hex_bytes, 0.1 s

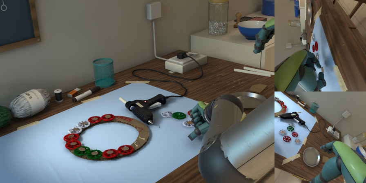R 385 370 1086, 0 100 0, -62 0 78, 96, tips 15 -12 123, 21 106 124, 4 106 125, -13 107 122, -28 104 102. L 126 565 973, -63 72 31, -44 1 -90, 4, tips 17 -32 107, 18 -59 108, 7 -43 71, -10 -41 63, -21 -40 57. Camera 580, -2 40 92, 100 6 0

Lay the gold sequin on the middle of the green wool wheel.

800800800800800800000800800800800800800800800800800800800800800800800800800800800800FC5800800800800800800800800800800800800800800800
